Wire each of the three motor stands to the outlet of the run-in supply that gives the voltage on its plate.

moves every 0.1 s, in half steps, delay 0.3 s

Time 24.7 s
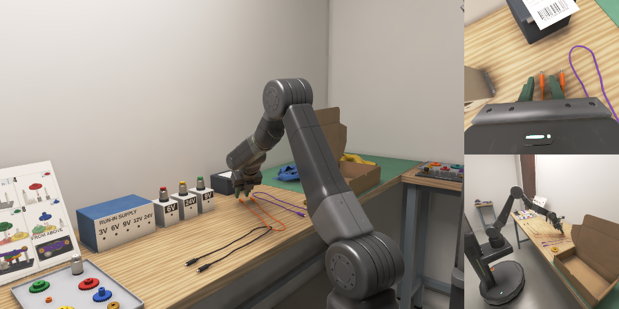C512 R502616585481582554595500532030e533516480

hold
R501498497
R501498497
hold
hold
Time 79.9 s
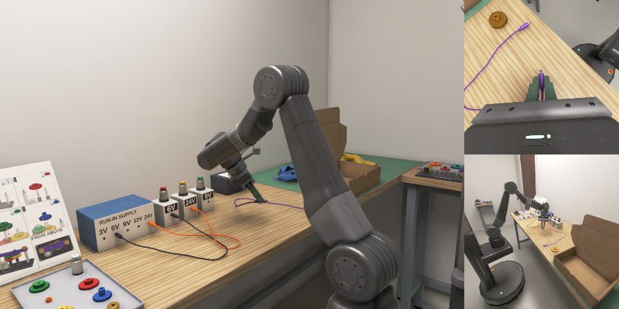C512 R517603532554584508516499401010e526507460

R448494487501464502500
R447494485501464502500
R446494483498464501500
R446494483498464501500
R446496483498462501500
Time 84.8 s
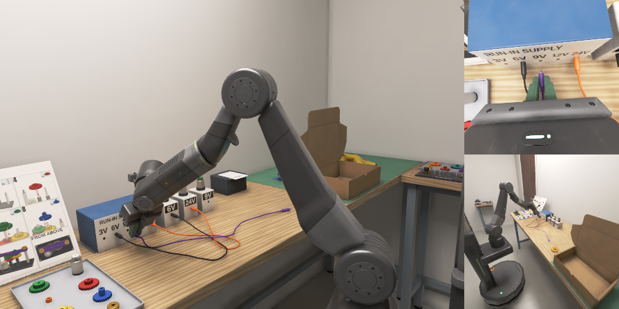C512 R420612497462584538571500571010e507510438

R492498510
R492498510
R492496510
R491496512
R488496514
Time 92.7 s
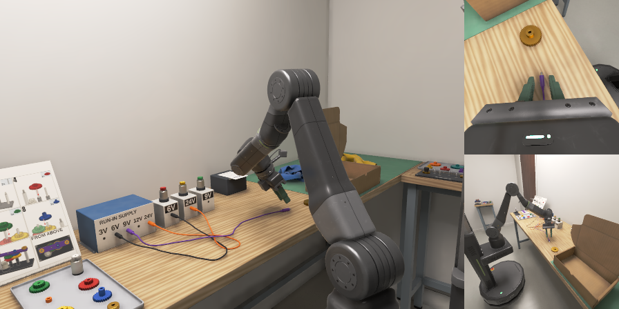C512 R542611555550584521538500408030e535510472

R502528499502498499500
R501526497
R501520497500498500500
R499514498
R501510497
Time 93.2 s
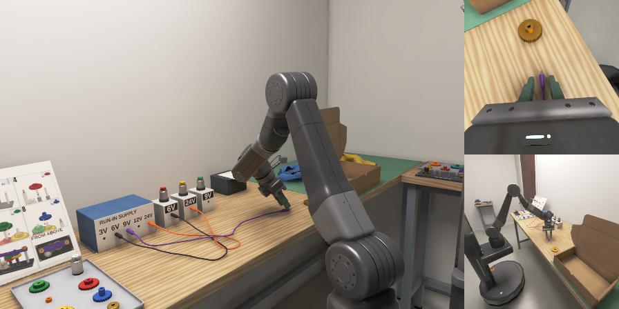C512 R542618555550584522540500408030e534512474

R501504497
hold
hold
hold
hold
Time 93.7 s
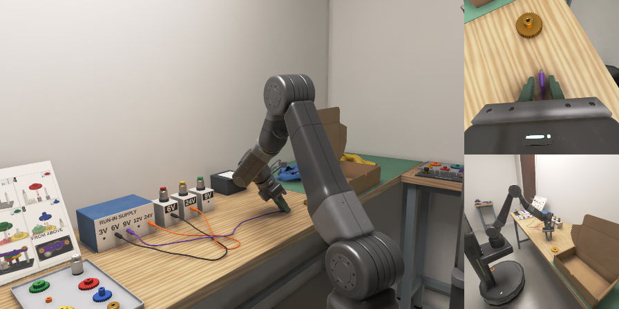C512 R542621555550584522540500409030e533513476

R501498497500500500470
hold
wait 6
R501492497
R499478498
R496468500500494500500
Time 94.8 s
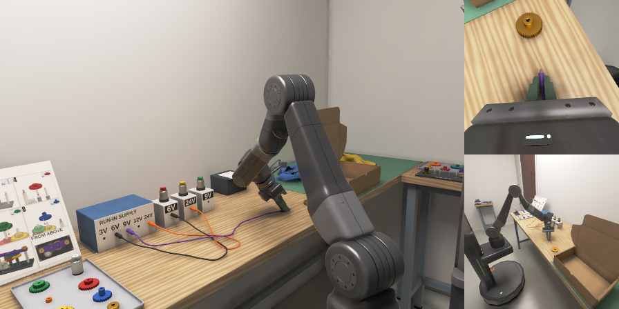C512 R542621555550584522540500409010e533513476

R488466503498486501500
R478468506498478504500
R470474508498470504500
R468478510497466502500
R466480509497464502500
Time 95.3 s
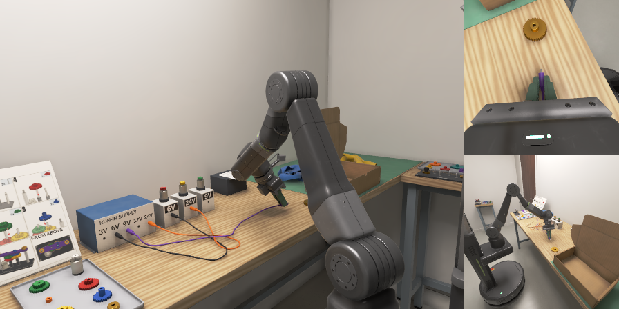C512 R540614556548584525547499412010e535511473

R463482508498462504500
R463482508499462503500
R463484508498464501500
R462486506498464501500
R461486505499462503500
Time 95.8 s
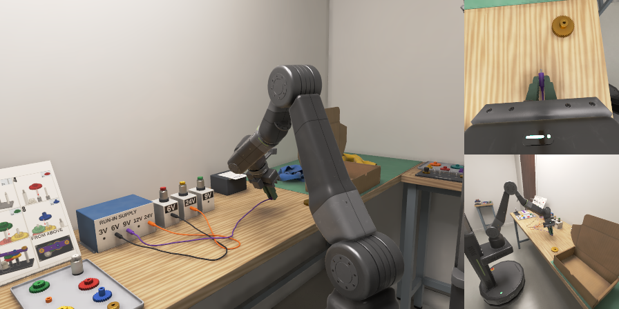C512 R530609559535586536574498432010e536508468

R461486500499462503500
R461488500499462503500
R460490498499462503500
R459492497499464503500
R457492495501464502500
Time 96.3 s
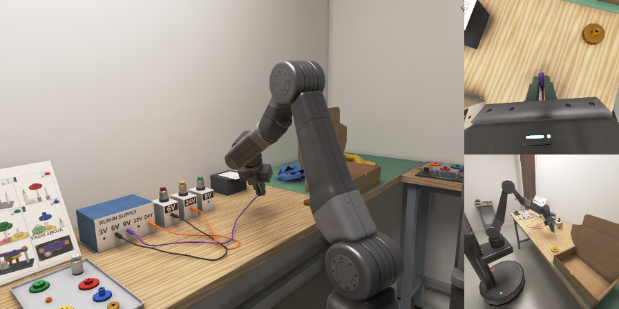C512 R519606561519587545593499463010e536505463

R457494495501462502500
R458496492501462502500
R459498490503462501500
R457498486503462501500
R457500486503464501500
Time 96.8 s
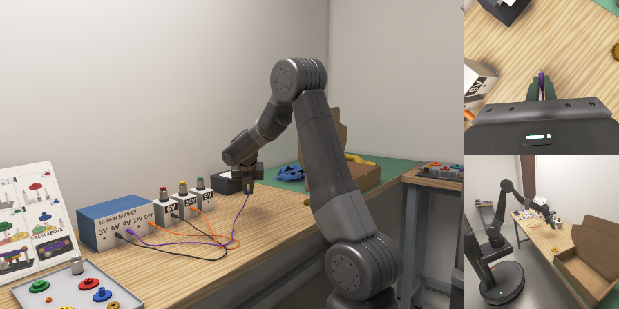C512 R508604561501587549600500498010e536504461

R458502483503464501500
R458504481503462501500
R458504481503462501500
R461506481503464501500
R463510480503464501500
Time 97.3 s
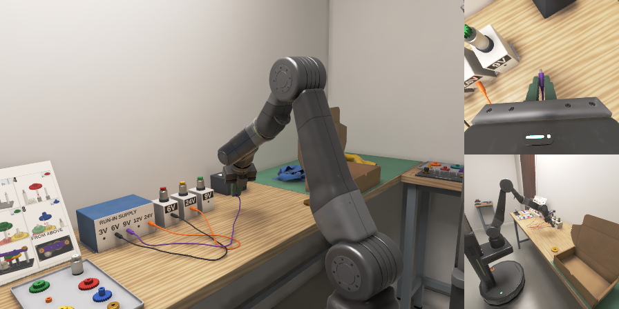C512 R496605557483586548594500533010e536503459

R467512480503468501500
R471512482503472501500
R474514488501476502500
R477516493499480503500
R481514500501488502500
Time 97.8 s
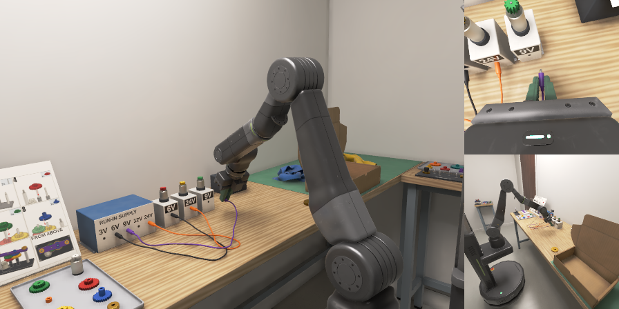C512 R485608553468584543579499561010e535504459

R485512506501494502500
R490510506
hold
hold
hold
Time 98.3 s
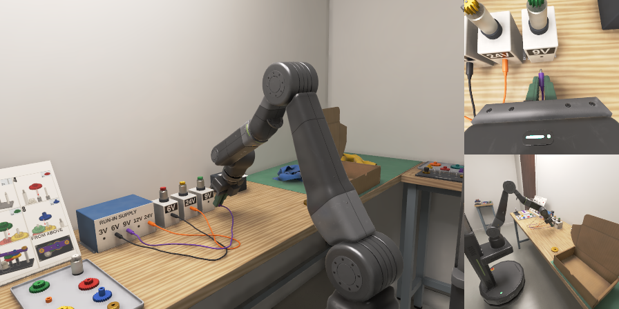C512 R480612553461584538570500571010e532506462

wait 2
R499498503
R496496509
R492496514
R489498513499502498500
R488498512
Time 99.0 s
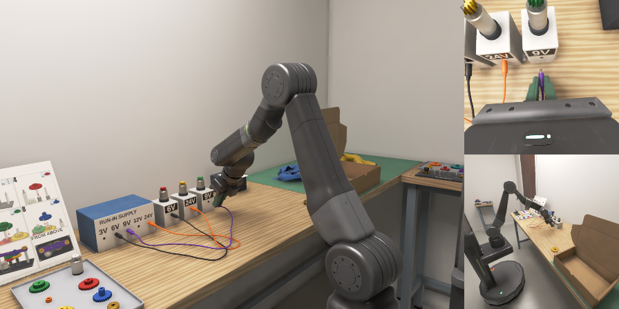C512 R479612553461584539570500571010e531507463

R489498509500500500500
R491498508
R491498508
R491498508
R491498508
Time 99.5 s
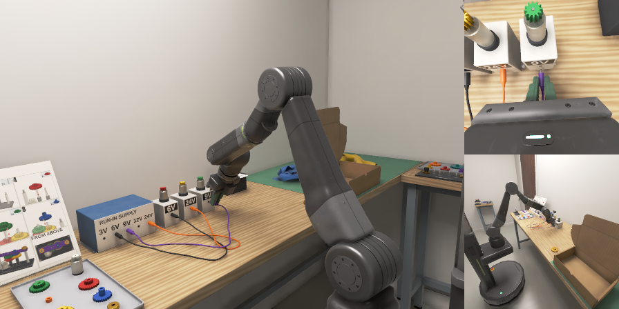C512 R476612557462584538571500571010e529509466

R488498512
R485498514
R484498516
R482500517
hold
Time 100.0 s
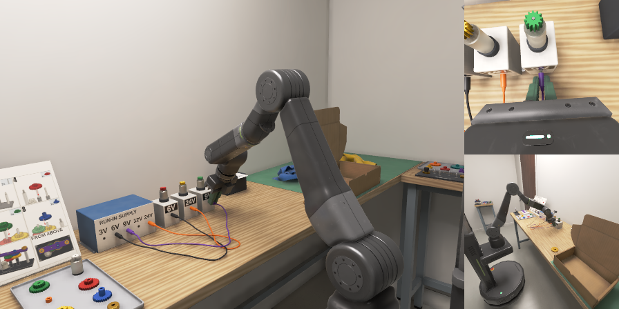C512 R475612559463585537571500571010e528510467

R487498513
R491498508
R496498505
R497498502
hold
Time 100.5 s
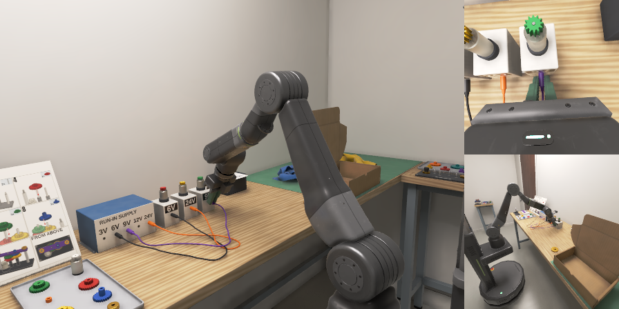C512 R474612560463586536571500571010e527511468

hold
R500498500
R502498496
R504498495
hold
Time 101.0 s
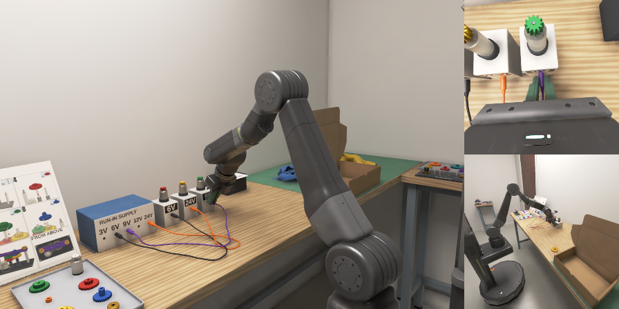C512 R474612560463585538571500571010e527510468

hold
R504498495500500500530
hold
hold
hold
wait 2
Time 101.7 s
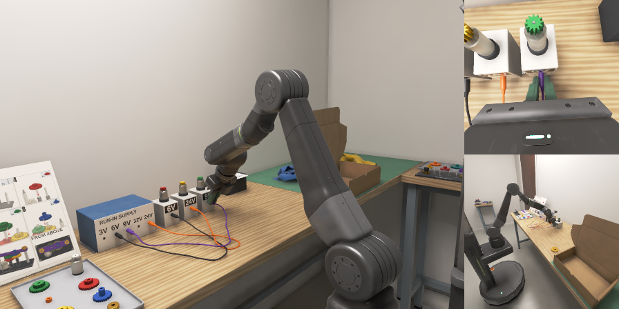C512 R474612560462584539571500571010e528510467

hold
hold
R503492493
R507480489
R518468487
R535460488
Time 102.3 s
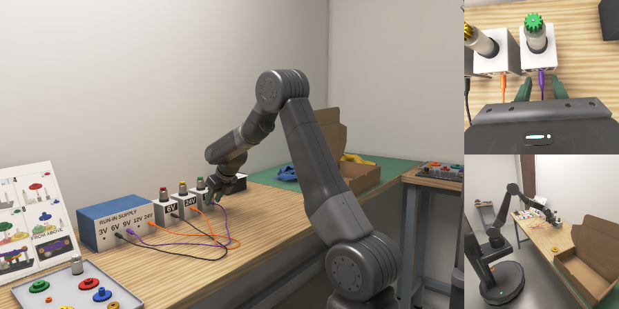C512 R474612559462584538571500571040e528510467

R556460499500502500500
R577468512
R589476524500504500500
R596480529499504498500
R597482530499504498500
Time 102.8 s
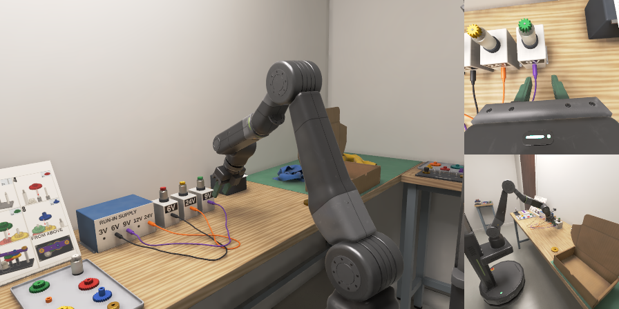C512 R484603558462584539571500570040e534505462

R600484531500504500500
R600486531502504499500
R598486532
R598488532499502498500
R600490531499504498500
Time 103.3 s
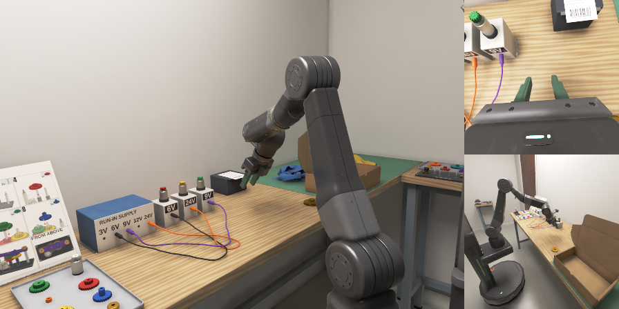C512 R511599567464584540574500568040e545503463

R599490529
R598490528
R599490529499500498500
R599490529500498496500
R599490529
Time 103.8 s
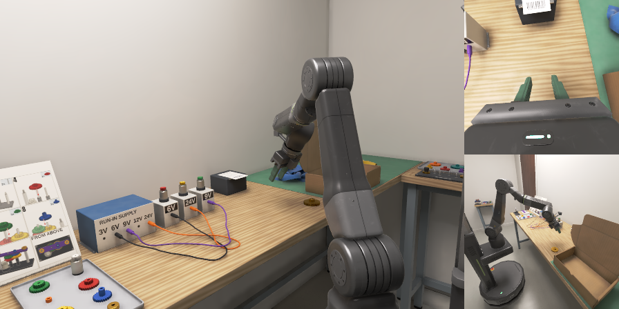C512 R538596576465585540575499566040e555504468

R599492529499498498500
R596492529499498498500
R591494527499496498500
R583494525499496498500
R574496523499496498500
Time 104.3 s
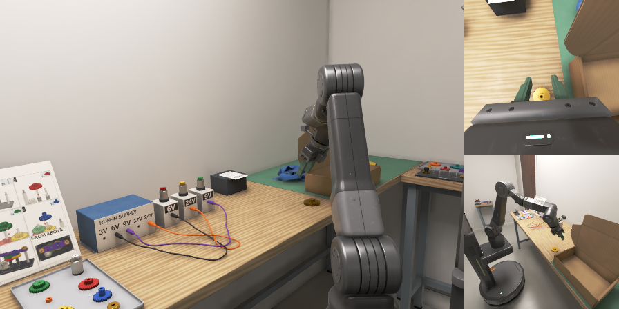C512 R566594584466586539574499567040e565508476

R562496521499496498500
R549498520498496501500
R534500515
R515504510
R502504503499500498500
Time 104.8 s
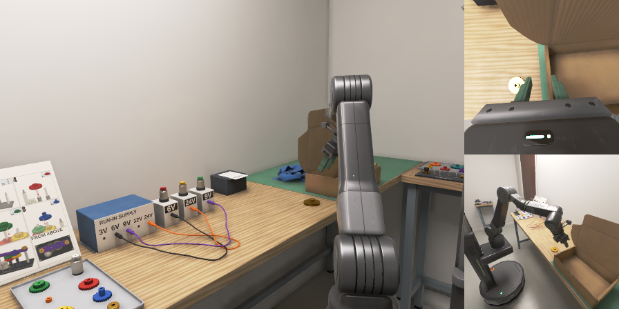C512 R586593591465587536571499570040e575515485

hold
R499498498500500500500
hold
hold
R495510503
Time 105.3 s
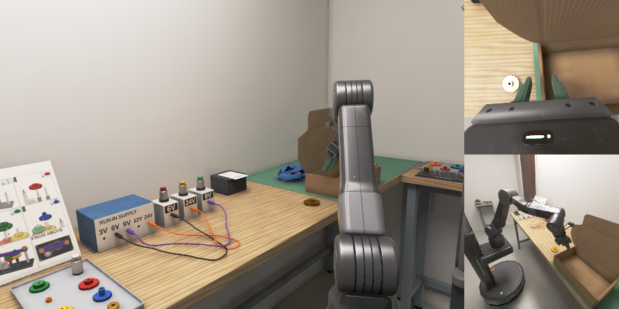C512 R590594593465587535570500571040e577518488

R489522509
R484536512
R481544516
R478546518
R478546518
R480540514
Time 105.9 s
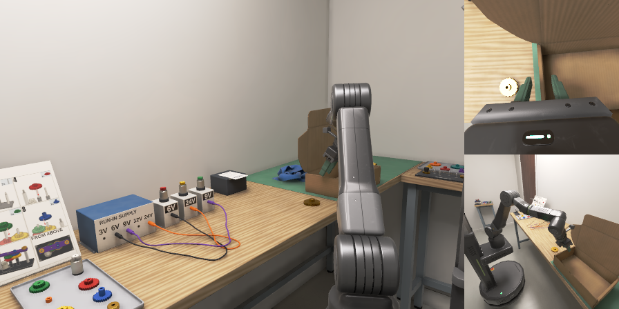C512 R587600596465587535570500571040e577520491

R486532511
R489522509
R491516505
hold
R499500498
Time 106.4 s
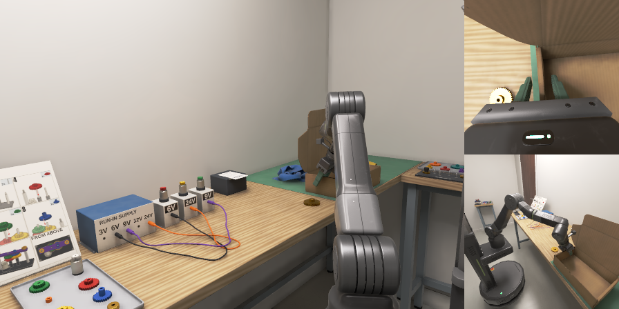C512 R582611601465587535570500571040e575526497

hold
hold
R501498497500500500495
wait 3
R499498498500500500495
hold
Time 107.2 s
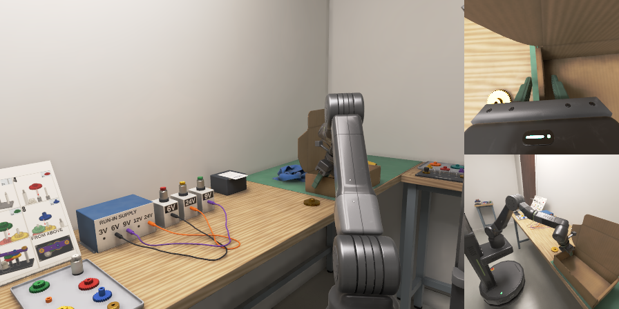C512 R582613601465587535570500571040e575527498

R499498498500500500495
hold
R501498497500500500495
hold
R499498498500500500495
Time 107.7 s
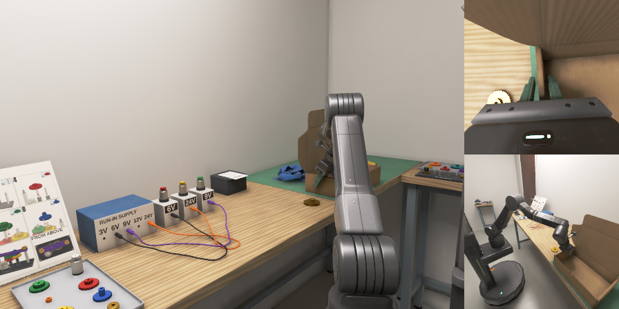C512 R581613601465587535570500571026e575527498

R499498498
R499498498502500499495
hold
R501498497500500500497
hold
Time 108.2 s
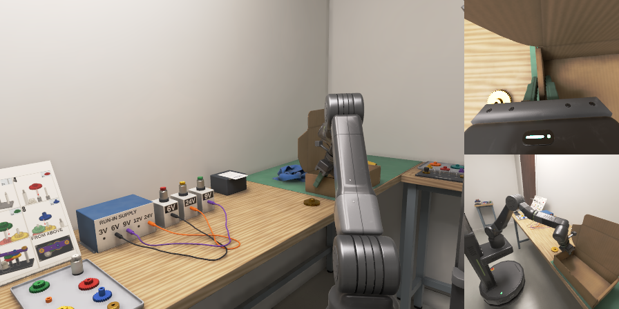C512 R581613601465587535570500571011e575527498

hold
hold
R499492498500500500497
R499480498500500500505
R494462494
R490450487
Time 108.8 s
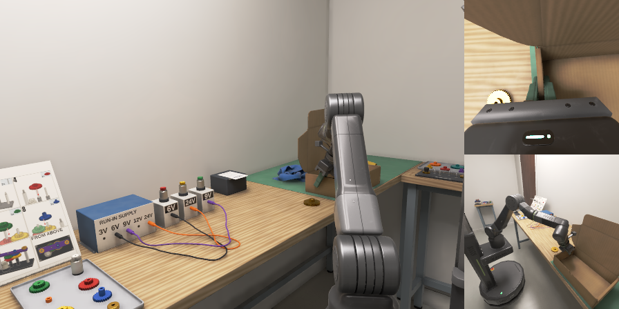C512 R581613601465587535570500571009e575527498

R477446474
R461448458502500499500
R444460440
R431478427
R425490421
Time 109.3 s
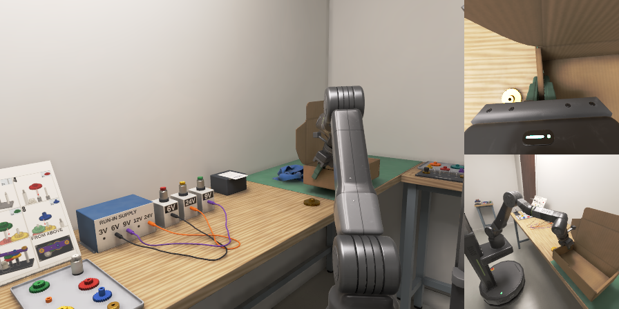C512 R578602597465587535570500571009e573522493

R423494418
R423494418
R423494418
R422496421
R422496421
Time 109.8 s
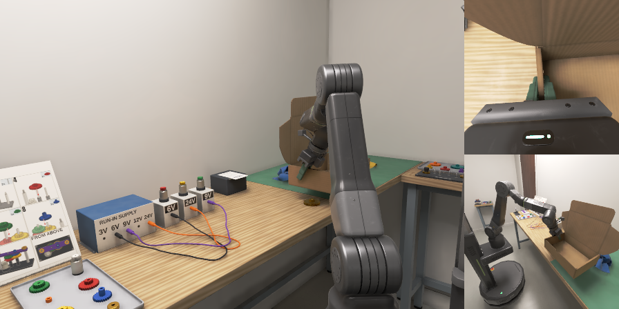C512 R558598577465587535571500571009e564508475

R422496421
R422496421
R421496422
R419496423
R419498423
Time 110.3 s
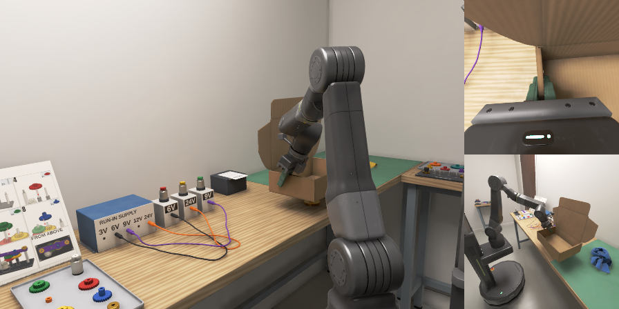C512 R536597556465587535571500571009e557499456

R419498423
R418496425
R417496426503498501500
R415496427504498502500
R414496430505500504500
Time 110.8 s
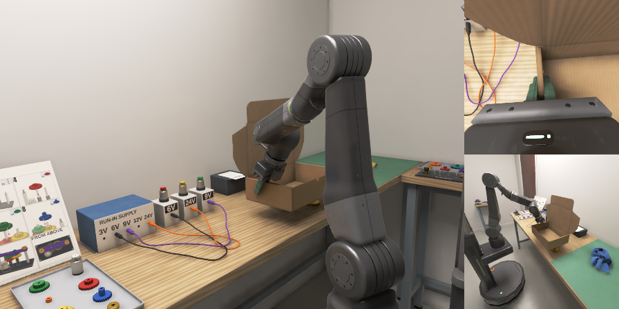C512 R514597535465587535571500571009e554495440

R412496431505500504500
R412498431505500504500
R412496434506498506500
R410496435507498508500
R409498438506500506500
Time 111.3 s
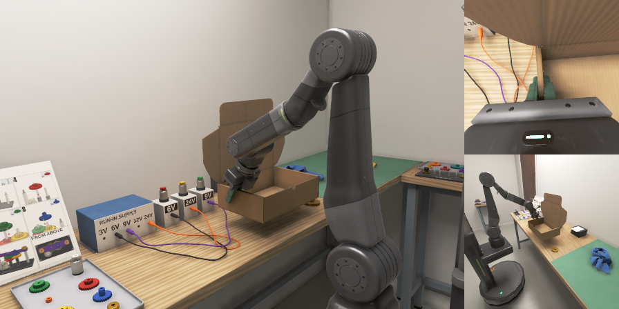C512 R490596515463585538571499571009e553493430

R408498439506500506500
R406498444506500506500
R406498447506498506500
R408500455506498506500
R413502463505500504500
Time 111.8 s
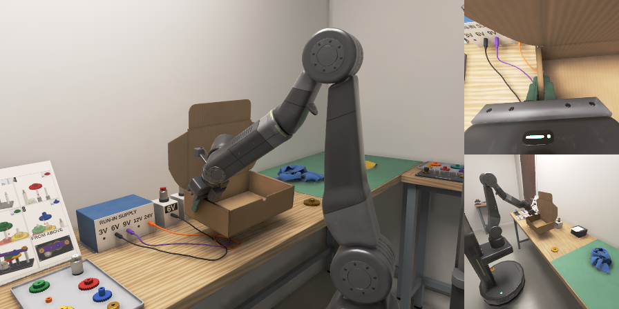C512 R465596498458580543571499570009e548494428

R421506473502500503500
R429508482
R440510489503500501500
R452512494
R464512498
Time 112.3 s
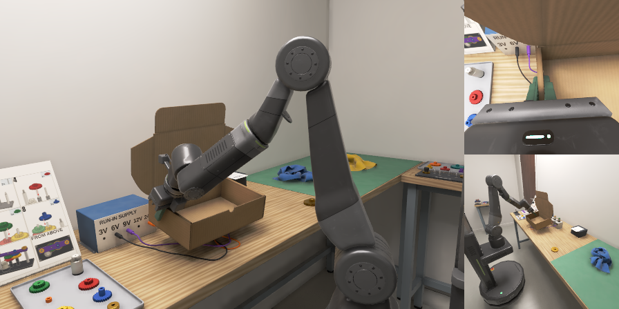C512 R440597487455577545571500571009e534497429

R476510503
R486506504
R496502500
hold
hold
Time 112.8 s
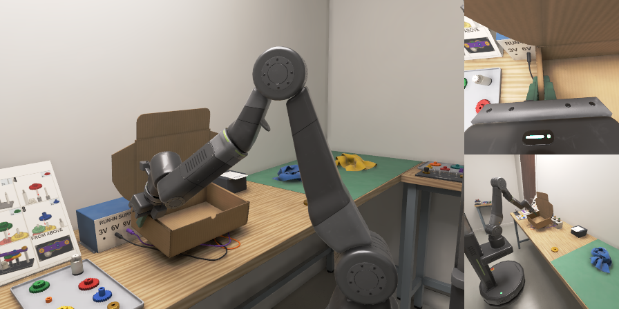C512 R429600486455577546571500571009e523501430

hold
hold
hold
R504498502
R505498504
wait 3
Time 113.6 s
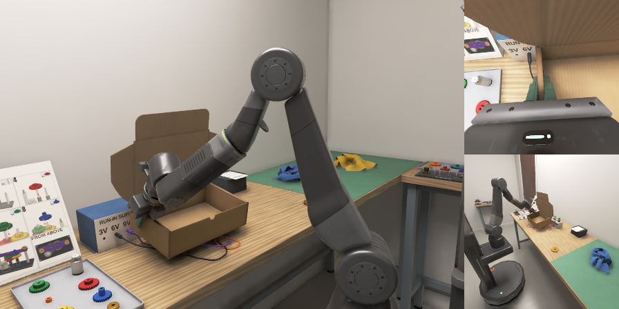C512 R429601486455577546571500571009e522501431

R502504499
R502510499502498499500
R500514500
R500512500
R502510499
R502506499
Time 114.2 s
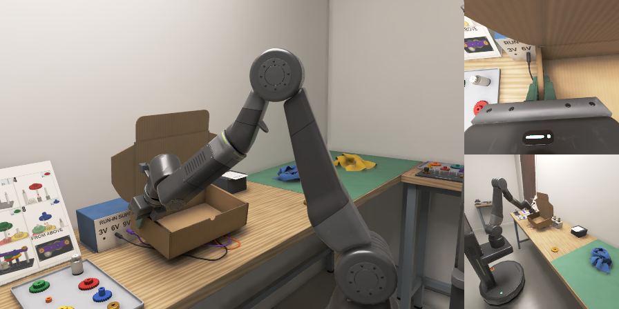C512 R429602487455577546570499571009e521501431

R502502499
hold
hold
R502498499498500501531
hold
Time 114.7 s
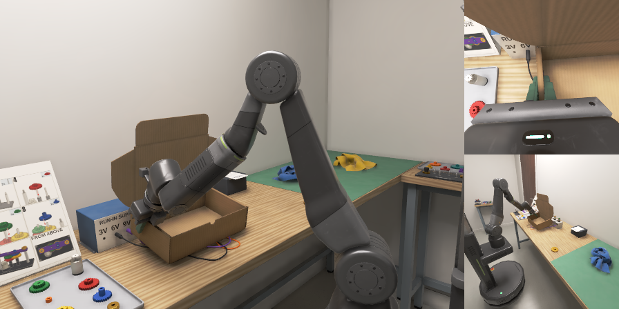C512 R429605487455577545570499571009e519502432

hold
hold
hold
hold
R505494497
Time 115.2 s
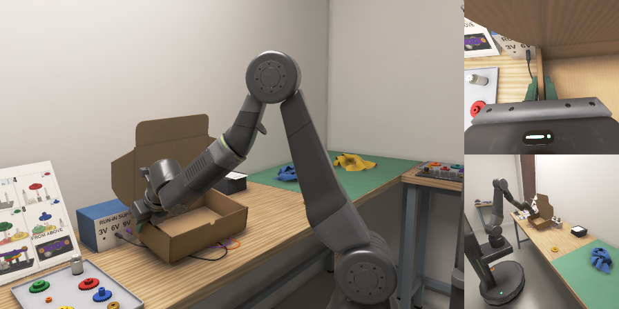C512 R428605487454577545570500571024e520502432

R511484491
R519472484
R524462478
R532452472
R538440466
